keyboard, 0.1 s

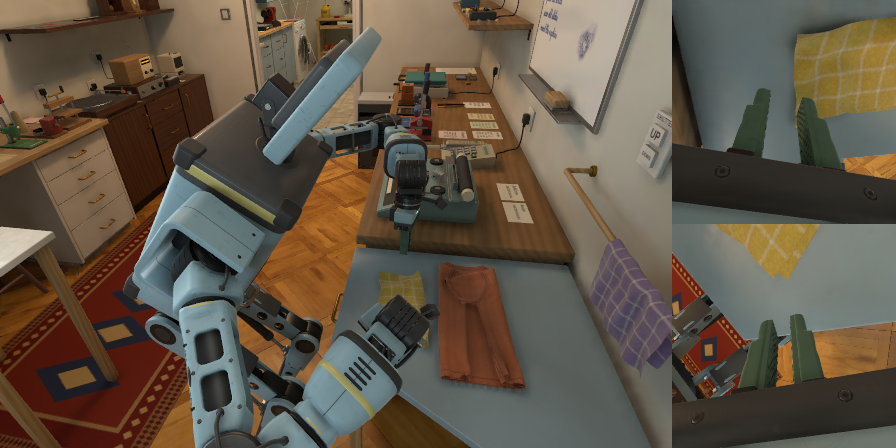R 65 649 540, -10 84 53, 62 47 -63, 13. L 166 638 853, -3 98 -17, -36 -17 -92, 25. Base. Camera 1459, -2 55 84, 100 4 0

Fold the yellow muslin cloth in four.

R> s1 i1 e1 L> s3 k1 e2
